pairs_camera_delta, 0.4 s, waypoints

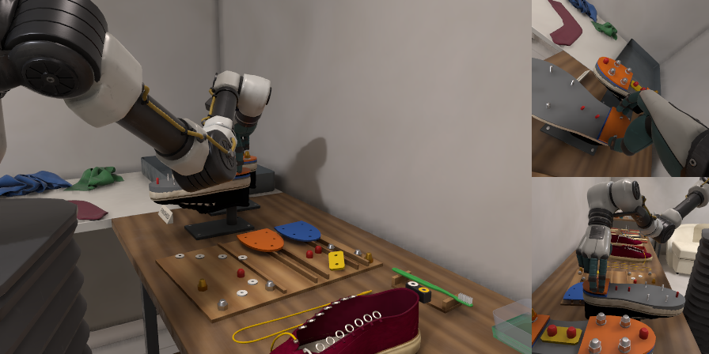R -86 -30 1169, 1 97 24, -45 -21 87, 53, tips 14 15 125, 23 81 126, 6 84 125, -10 43 56, -22 41 51. Base. Camera 418, -1 -97 -24

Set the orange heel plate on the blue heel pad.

position x=-1 y=+5 z=+1 rotation rx=+0.0 ry=-0.5 rz=-0.2 grip=-15 thumb thumb_x=+2 thumb_y=+14 thumb_z=-3 index index_x=-1 index_y=-5 index_z=-1 middle middle_x=+0 middle_y=-6 middle_z=-2 ring ring_x=+0 ring_y=-1 ring_z=+2 little little_x=+1 little_y=-1 little_z=+2 | base forward=+0 left=+0 turn_left=+0.0
